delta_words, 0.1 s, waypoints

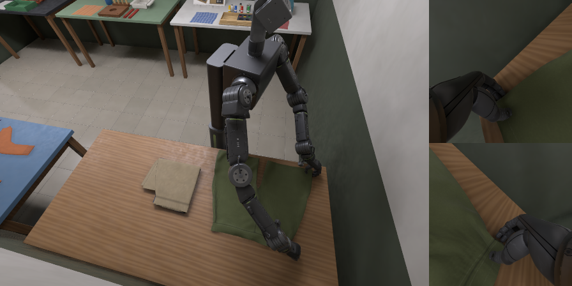R 304 1032 111, -4 100 1, 96 4 -28, 28, tips 12 18 105, 18 59 106, 3 59 105, -11 57 102, -23 59 92. L 513 1032 489, -3 99 -10, -92 1 39, 26, tips 13 -18 104, 18 -57 105, 3 -57 105, -11 -58 102, -23 -61 92. Base. Camera 1045, -3 82 57, 100 4 0

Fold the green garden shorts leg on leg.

R right 1 down 2 near 1 tipaway 0 close 11t500506500i500493500m500495500r500496500l500495500 L right 1 down 2 near 1 tipleft 1 close 9t500495500i500505500m500504500r500505500l500505500 B500500500
